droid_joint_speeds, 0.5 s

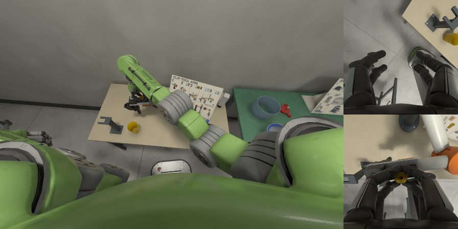R joints -37 37 51 7 39 -116 172, 543 152 1064, -1 0 -100, -12 -99 0, 0, tips 19 -8 145, 18 8 145, -18 9 145, -18 -8 145. L joints 66 -2 78 42 107 163 157, 267 616 1119, 1 0 -100, 44 -90 0, 65, tips 18 40 146, 18 -40 146, -18 -40 146, -18 40 146. Torso joints 847. Base. Camera 96 -2 1674, 45 -4 -89, -9 -100 0

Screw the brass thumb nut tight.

[0.00, -0.01, 0.02, 0.00, 0.00, -0.01, 0.00, 0.82, 0.000, -0.022, 0.002, 0.000, 0.021, 0.002, 0.000, 0.021, 0.002, 0.000, -0.023, 0.002, 0.00, 0.00, 0.00, 0.00, 0.00, 0.00, 0.00, 0.48, 0.000, 0.000, 0.000, 0.000, 0.000, 0.000, 0.000, 0.000, 0.000, 0.000, 0.000, 0.000, 0.000, 0.000, 0.000, 0.000]
